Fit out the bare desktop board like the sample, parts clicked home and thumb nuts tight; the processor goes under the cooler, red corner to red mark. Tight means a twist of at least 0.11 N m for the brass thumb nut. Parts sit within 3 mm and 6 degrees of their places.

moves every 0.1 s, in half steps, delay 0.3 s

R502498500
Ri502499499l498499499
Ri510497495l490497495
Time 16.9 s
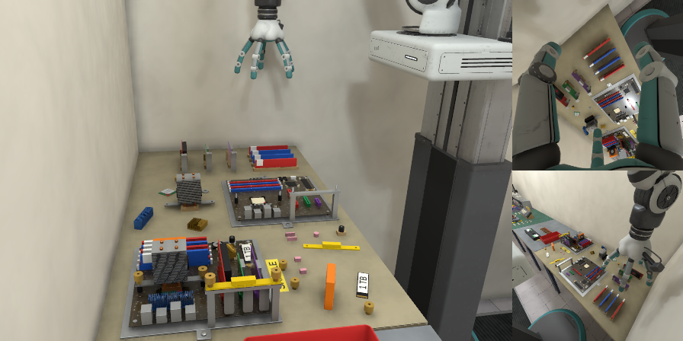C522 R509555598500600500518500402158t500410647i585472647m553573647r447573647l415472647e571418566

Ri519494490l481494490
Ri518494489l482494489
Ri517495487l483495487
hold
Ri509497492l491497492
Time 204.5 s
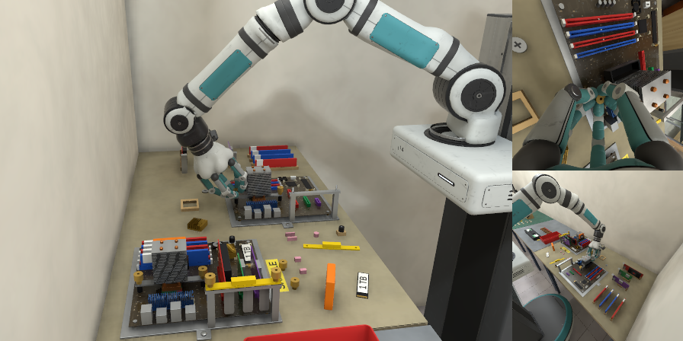C522 R488617513547585524536506407012t500487646i514491648m513512645r494511645l488497646e537500492

R504498498551588524500i486515489m494494495r502491496
R504498498551588524500t501510495m496494497l508500496
R502500498551590524500
R502500496549590524500i484510490m500495499r507496497l507503496
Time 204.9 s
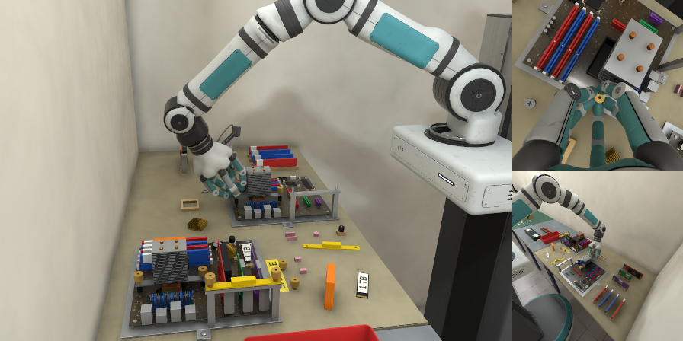C522 R488617513547585523468542415011t500485647i515492648m507512644r492508645l490495645e537500492

R500498496549588524500t500512493i484508490m502496499r508497497
R500500496551588524500i485507491m503496500r509497497l509505494
R500500496551588526500
R498500496549588526500i485506491m504496501r509495495
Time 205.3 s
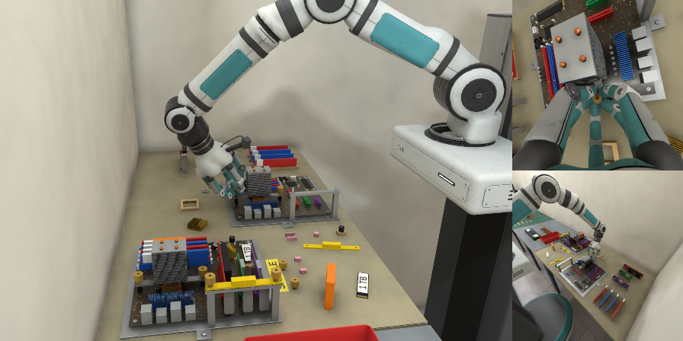C522 R488617513548585523419553475011t500484648i514496647m505512643r490507646l488493647e537500492

R498500498549590526500
R498502498551590524500i487506492r509493494l513503492
R498500498551588524500i489508493r509491494l515501492
R498500500549588526500i490509494r509490493l517499491
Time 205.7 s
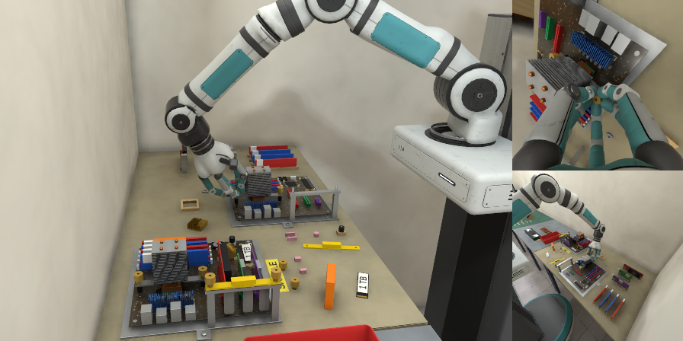C522 R488617513548585523419532550012t500486647i511494645m507512644r490511647l485496648e537500492

R498500500549588526500m499497499r509488492
R498500502551588526500i492510495r509486490l517498491
R498500502551588526500
R500500502551588526500t500507496i493509495m497496497r508484490
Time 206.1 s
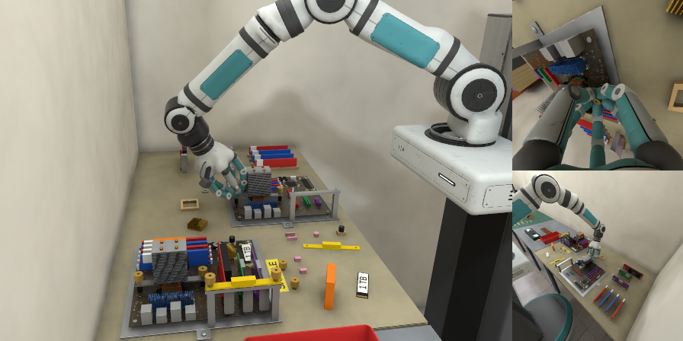C522 R488617512548585523469492595013t500489645i510494645m509512645r491514649l485498648e537500492

R502500502551588524500t500505497i493506496l518500490
R502500504549590524500t500504498m496496497l514505491
R504500504549590526500m495496497r508482489l511507493
R504500502549586524500
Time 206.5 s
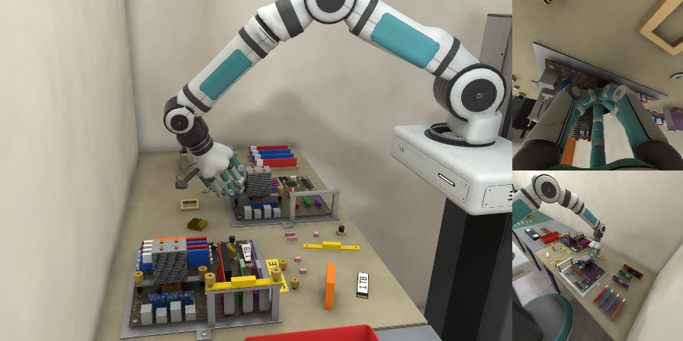C522 R487617512548585524537456582013t500491644i510498645m510512645r490516649l489493646e537500492

R504500502535558515500m492497496r507480488
R506502500514522505500
Rt500503499m491498496
hold
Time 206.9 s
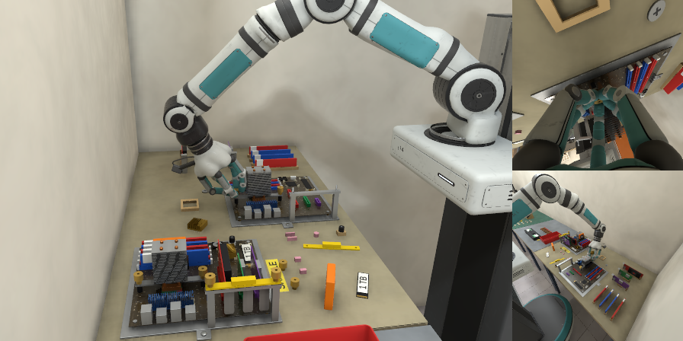C522 R487617513548585523580447530013t500491644i511498646m511512646r492516649l488495646e537500492

R502498500500500500500
Ri492505495m495498498r507480488l511506493
Ri494504496m501500501r507483490l509505495
hold
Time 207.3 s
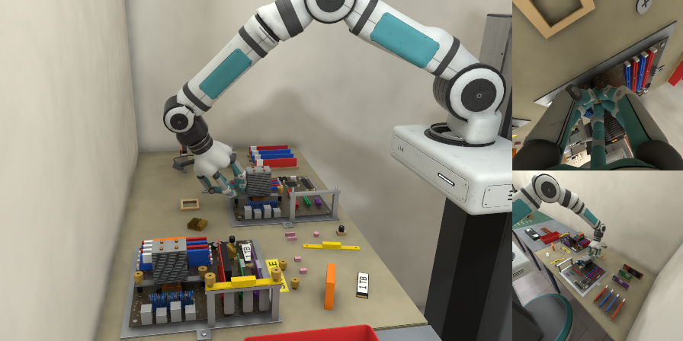C522 R487617513547585524581447527011t500490644i512498646m505513644r491515648l489495646e537500492

R502498500500500500500i493503496
hold
Rr509484490
Rr508485490
Ri492502495
R502502502t500502499i496501497r505492495l505502497
R504504502t500501500i499500500r500499500l501500500
R506506502500498500500t500499500i501500500r500501500l499500500
Rt500499500m501501500l499500500
Rt500499500i501500500r500500499
Rt500498500i501500500m502502501r499501500l499500500
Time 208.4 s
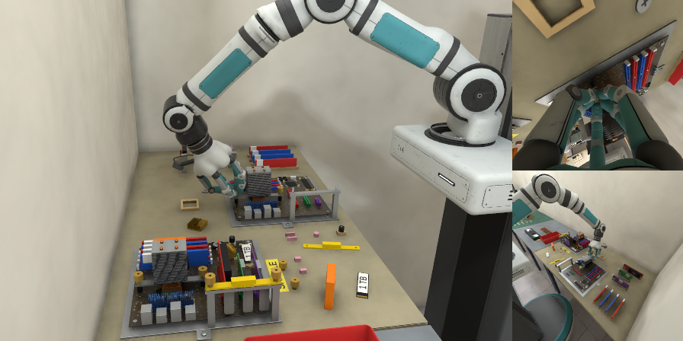C522 R487616512547585524581447527011t500490645i513498647m505513644r489513648l488495647e537500492

Rt500495500i505499500m504505501r497503500l496499499
Rt500490501i507497500m508508503r497505500l494498500
Rt500490502m511510504r498503499l494499500
Rt500495501i503497500m511509503r500502499
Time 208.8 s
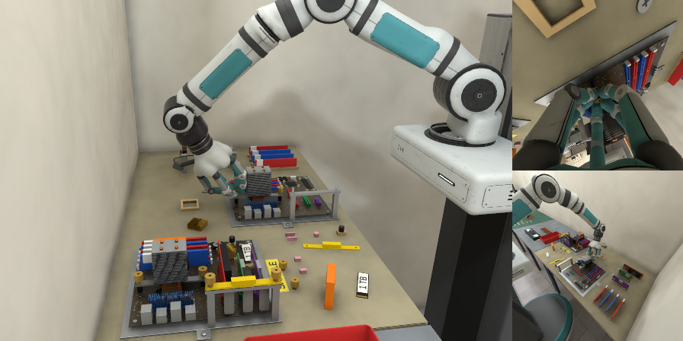C522 R487617512547585524580447528015t500487645i515497646m506513643r488515648l486494646e537500492

Rt500499501m503502501
Rm499498500
Rm497496500r500503501
Rm497496500
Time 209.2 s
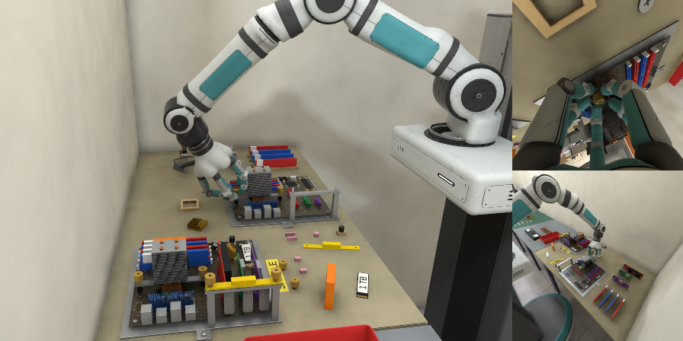C522 R488617512548585524580447528031t500479646i520494646m517523646r487516646l480493646e537500492

R502496502490484494500r500504501
R498490500471450485500
R496486498457424480500m499499500r500505502
R496486496451414478500
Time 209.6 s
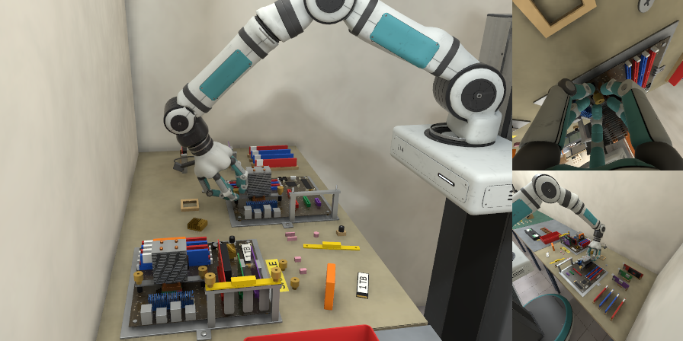C522 R488617512548584524578447533027t500479647i520494646m514518647r487515646l480493647e537500492

R498490498449412476500
R498494500449410476500r499500500
R500498500451410476500r500498499
R502498500451412476500
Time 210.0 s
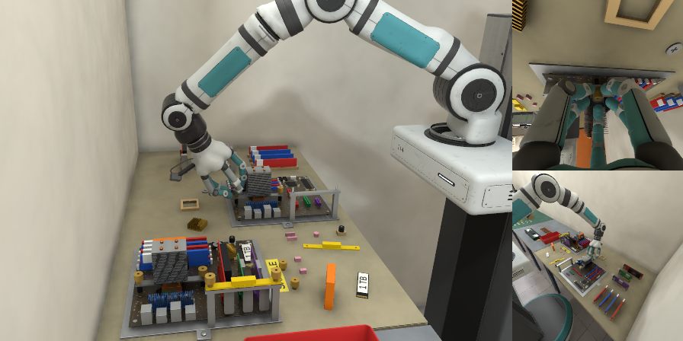C522 R487615512548585523531459586028t500479647i520494646m513518647r488520647l480493647e537499492

R502498500451412474500
R500498502451412474500
R500498500449412476500
R502498500449412476500
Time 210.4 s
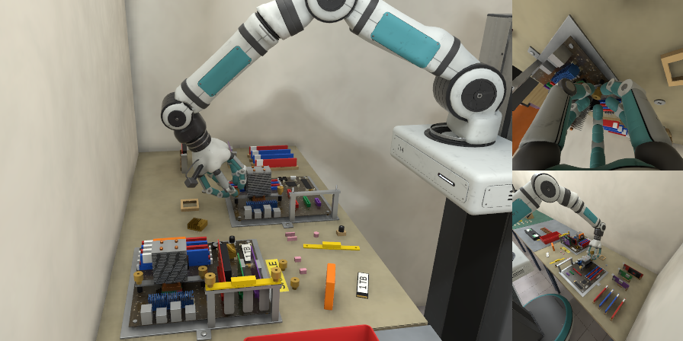C522 R486615512548585524462495592027t500479647i520494646m513518647r487518647l480493647e537499492

R502498502451412476500
R502500502451412476500
R502500500451412476500
R502498500451410476500
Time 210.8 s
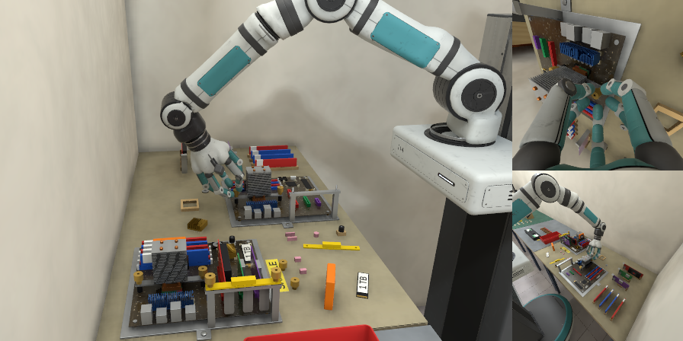C522 R486615512548585523417535543027t500479647i520494646m513518647r487518647l480493647e537499492

R502498500451410474500
R502498500451412474500
R502498500449412476500
R502498502449412476500
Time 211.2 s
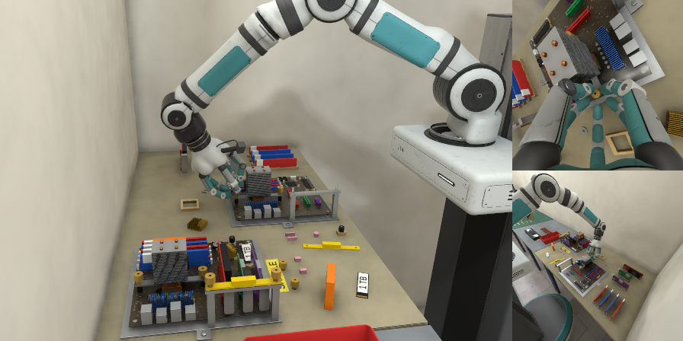C522 R486615512548585524422553467027t500479647i520494646m513518647r487518647l480493647e537499492

R502498502451412476500
R500498500451412476500
R502498500451410476500
R502500500451410476500
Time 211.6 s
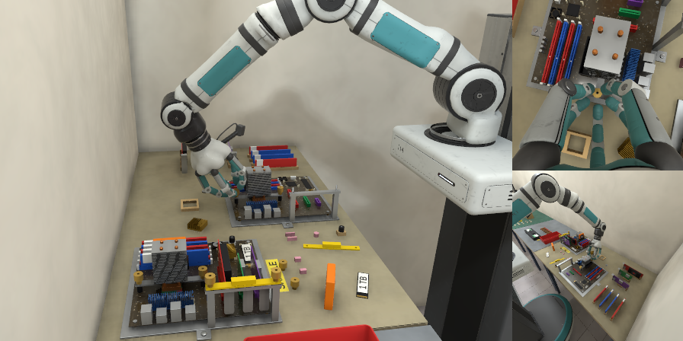C522 R486615512548585523474539412027t500479647i520494646m513518647r487518647l480493647e537499492

R502500500451412476500
R504502502451412476500
R506504504451412476500
R508508504451412474500
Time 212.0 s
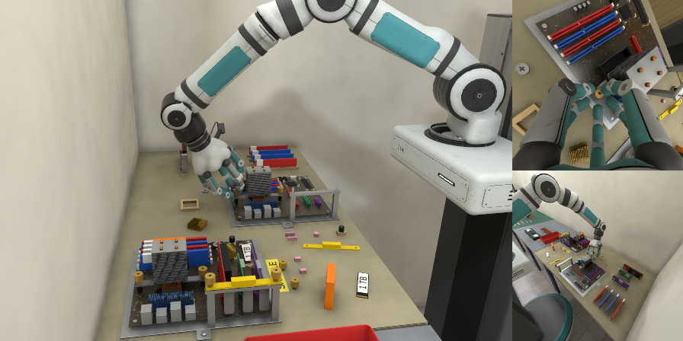C522 R486615512547585524543501410027t500479647i520494646m513518647r487518647l480493647e537499492

R508512504451412474500t500501500r500499500
R508510504465438483500t500504500i497501500m499497500r502496500l504501500
R506502504486474495500t500505500i496501500m498497501
Rt500505500i496501500m502501501r503496500l505502500
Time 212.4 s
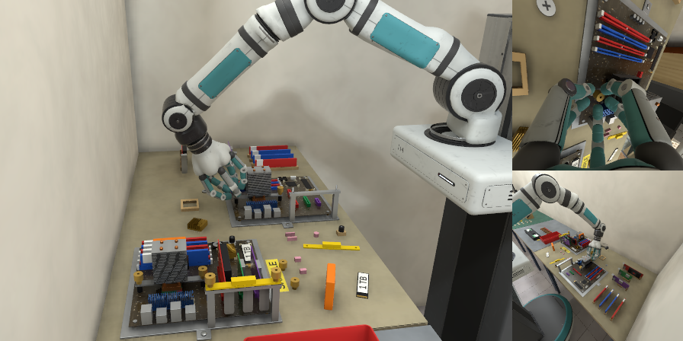C522 R487617512548584524585463462026t500479647i520494646m511516646r487518647l480493647e537500492

Rt500505500i496501500r503496500l505502500
Rt500505500i496501500r503496500l505502500
Rt500505500i495501500r503495500l505502500
Rt500502499i498501499m500498499r502497498l503501498
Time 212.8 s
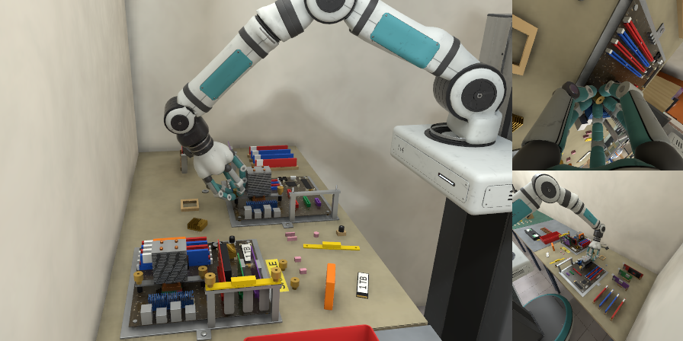C522 R488617513548585524587458474017t500485647i516495647m510515646r490514647l485495647e537500492

Rt500504497i493502496m496494497r505493495l507502496
Rt500507495i489504493m493490494r507490492l511503493
Rt500509495i488504493m492490494r508489492l511503494
Rm493491495
Rm494492495l510503494
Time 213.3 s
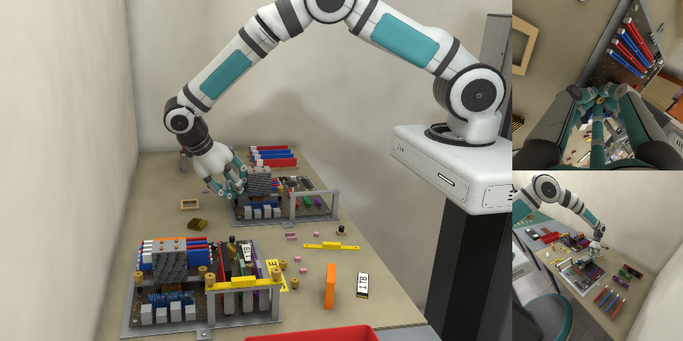C522 R488617513547585524587458474014t500487646i514495646m510514645r491512647l488496646e537500492

Ri489505493r509490493
R502500502500502500500m495492495
R502500502514528507500
R502500502535562519500
R502500500547582524500
R504500500549588524500
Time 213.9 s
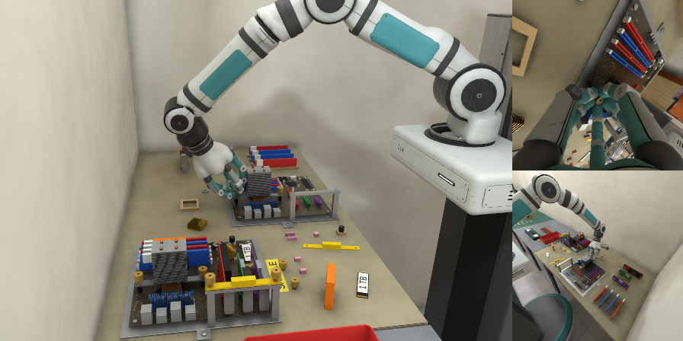C522 R488617513548585524585462465013t500488646i514495646m510514645r492512647l488496646e537500492

R504500500549590524500i489508492m491495495r506490493l508501495
R504498500549590526500i488510492m490495496r504490494
R504498500551588526500r503490495l508500496
R504500500551588524500i487511491r502491496
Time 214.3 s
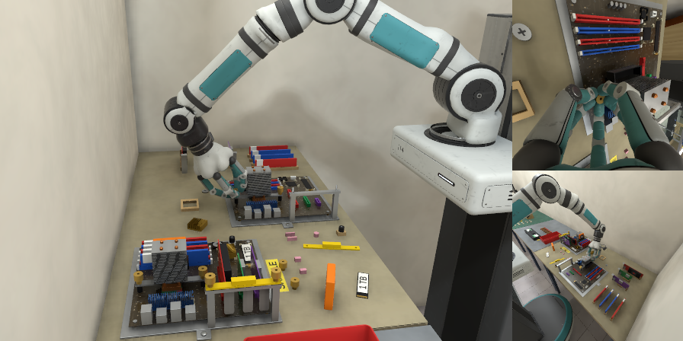C522 R488617513548585523547498412012t500487647i515492647m512512645r495512645l489497645e537500492

R502500500549590524500t501509494i487509491m494495496
R502502500549590524500t501510494i487508492m496496497
R502502498551588524500t501511494i488507492m498496498r503493497l507503496
R502502498551588524500
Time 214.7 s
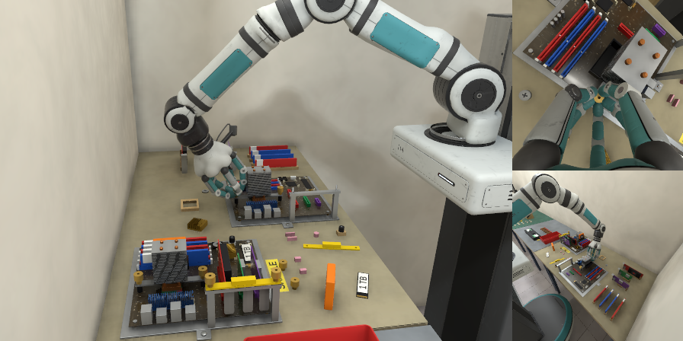C522 R488617513548585523479537409011t500486647i515495646m507512644r493510645l489495645e537500492

R502504498549588526500m499497499l509503495
R502504498549588526500
R502506500549590526500t501510494l512502493
R502506500551590526500t501504498i493508496m500501501r501495498l509501495
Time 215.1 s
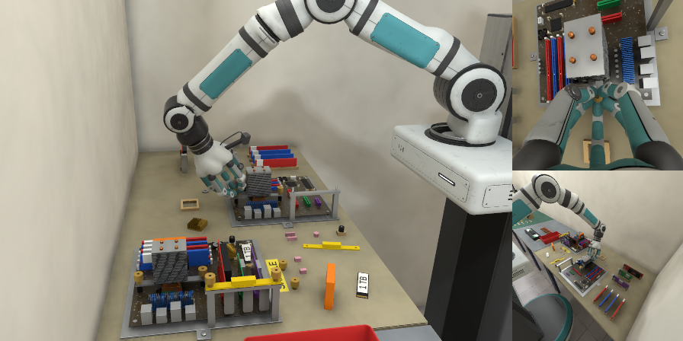C522 R488617513548585524424553462010t500487647i513493645m507511644r493510646l487495647e537500492

R502506500551588524500t500502499i495504497m498499499r503495496l508503495
R502508500549588524500
R502508500549590526500i495504497m498497498r504493495
R500510500549590528500t500502499i494505497m497497498r504492495l506503496
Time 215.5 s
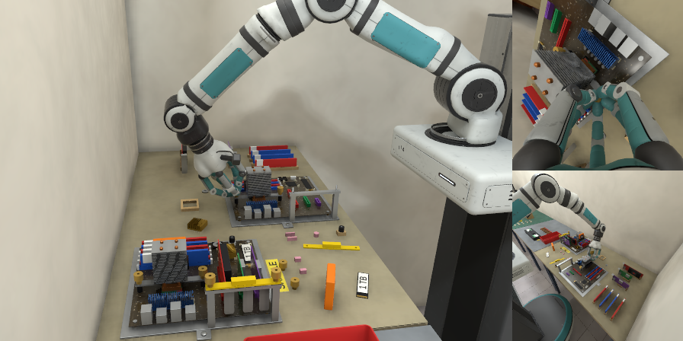C522 R488616513548584524415537538008t500491644i511493645m508511644r493511646l490495645e537500492

R500510500549588526500
R500512500549588526500t500500501i497506498m498499499r502494497l504501498
R500514502551588526500t500500501i496506497m497498498l505500497
R502512504551590526500i496504497m497497497r503493496l507501496
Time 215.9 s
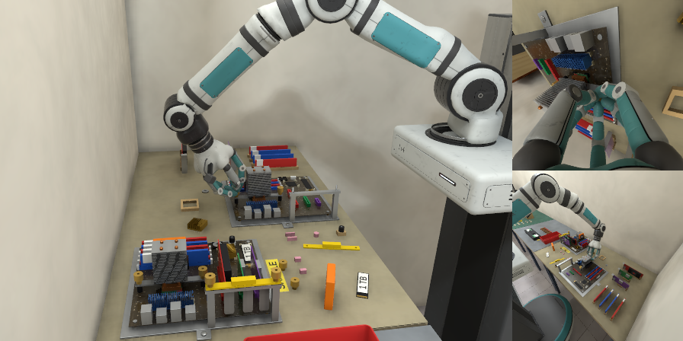C522 R488616512548584523458499591006t500493643i510491645m509510644r494510645l490498645e537500492

R506510504549590526500i499502499m498499499r502494497l505500497
R506510504549588526500
R504510504549588526500l506495498
R504508504549588526500i496502498m496499499r502492497l507494499
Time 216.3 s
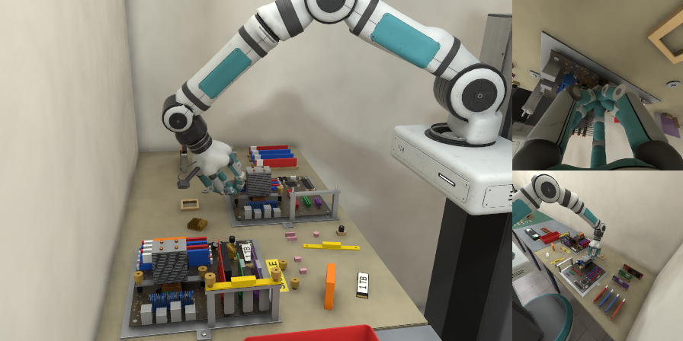C522 R487616512548585523526461588008t500491644i510496644m509510643r495512645l488501644e537500492

R504508504545580522500i496501498m497500499r501493497l506492499
R504508504527548513500
Ri498503499m494500499
R506506504502502502500i498504498m493499498r499491497l505500497
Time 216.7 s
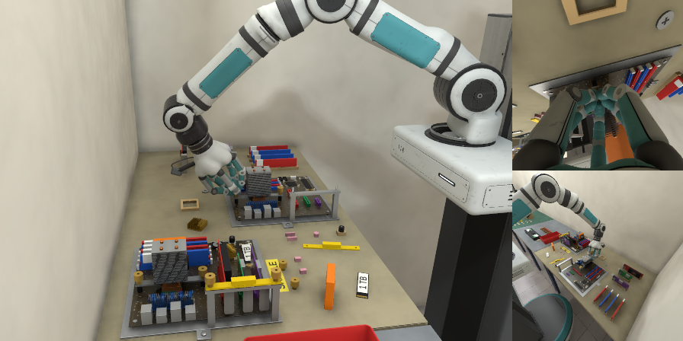C522 R487616512548585524577447536008t500491645i510495644m511509644r496512645l488499645e537500492

Rl506502497
Ri496503498
R502498502500500500500t500503498i495502497m493499497r500491497l507501496
Rt500504497i493503496m492498496r501490496l509501495
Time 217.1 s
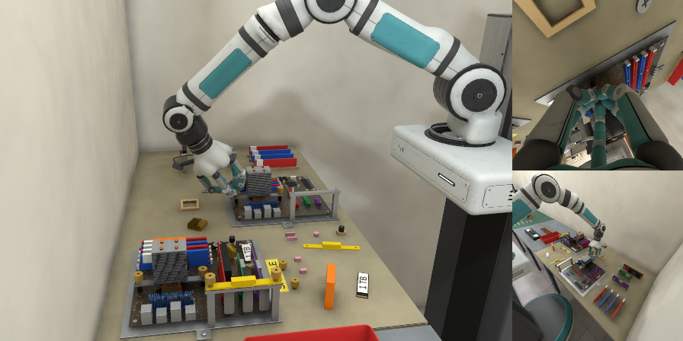C522 R487616512547585524580447527009t500490645i511496644m510509644r496513645l489497645e537500492

R502500502t500505497i492503496m495496497r502490495l510501495
Rl510502495
R502498502r502490495
hold
Rr503490494
Rl510502494
hold
Ri493504495
